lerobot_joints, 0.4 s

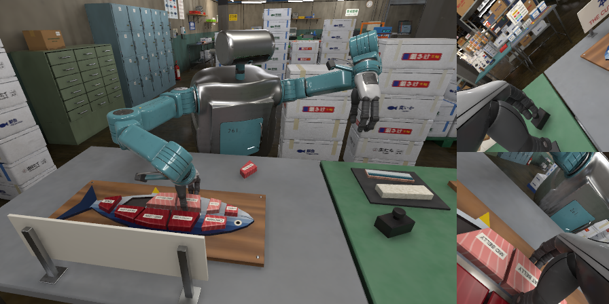R joints 108 46 -92 75 124 -109 -118, 509 -290 40, 0 0 -100, -89 46 0, 52, tips 15 11 125, 21 78 125, 5 78 126. L joints 127 49 -78 100 88 -84 34, 576 202 242, 1 0 -100, -94 34 -1, 45, tips 15 -16 124, 21 -77 126, 4 -77 126. Torso joints 152. Base. Camera 1062 -334 492, -84 25 -48, 30 95 -2
{"right_j1.pos": 108.4, "right_j2.pos": 45.6, "right_j3.pos": -91.9, "right_j4.pos": 74.8, "right_j5.pos": 123.7, "right_j6.pos": -109.3, "right_j7.pos": -117.8, "right_grip.pos": 54, "right_thumb_x.pos": 15.5, "right_thumb_y.pos": 10.8, "right_thumb_z.pos": 124.5, "right_index_x.pos": 21.4, "right_index_y.pos": 78.0, "right_index_z.pos": 125.4, "right_middle_x.pos": 4.5, "right_middle_y.pos": 77.8, "right_middle_z.pos": 125.8, "left_j1.pos": 127.4, "left_j2.pos": 48.5, "left_j3.pos": -77.7, "left_j4.pos": 100.0, "left_j5.pos": 88.4, "left_j6.pos": -83.7, "left_j7.pos": 33.7, "left_grip.pos": 47, "left_thumb_x.pos": 15.0, "left_thumb_y.pos": -16.4, "left_thumb_z.pos": 124.4, "left_index_x.pos": 21.0, "left_index_y.pos": -77.2, "left_index_z.pos": 125.9, "left_middle_x.pos": 3.9, "left_middle_y.pos": -76.6, "left_middle_z.pos": 125.6, "t1.pos": 152.1, "forward.pos": 0.0, "left.pos": 0.0, "turn_left.pos": 0.0}

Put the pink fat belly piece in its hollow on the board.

{"right_j1.pos": 107.9, "right_j2.pos": 45.6, "right_j3.pos": -91.9, "right_j4.pos": 74.9, "right_j5.pos": 123.4, "right_j6.pos": -109.0, "right_j7.pos": -118.0, "right_grip.pos": 38, "right_thumb_x.pos": 16.0, "right_thumb_y.pos": 17.9, "right_thumb_z.pos": 124.4, "right_index_x.pos": 21.3, "right_index_y.pos": 73.8, "right_index_z.pos": 125.0, "right_middle_x.pos": 4.5, "right_middle_y.pos": 73.8, "right_middle_z.pos": 125.2, "left_j1.pos": 127.3, "left_j2.pos": 48.5, "left_j3.pos": -77.7, "left_j4.pos": 100.0, "left_j5.pos": 88.4, "left_j6.pos": -83.7, "left_j7.pos": 33.7, "left_grip.pos": 47, "left_thumb_x.pos": 14.8, "left_thumb_y.pos": -16.1, "left_thumb_z.pos": 124.3, "left_index_x.pos": 21.0, "left_index_y.pos": -77.3, "left_index_z.pos": 125.9, "left_middle_x.pos": 3.9, "left_middle_y.pos": -76.7, "left_middle_z.pos": 125.6, "t1.pos": 152.1, "forward.pos": 0.0, "left.pos": 0.0, "turn_left.pos": 0.0}
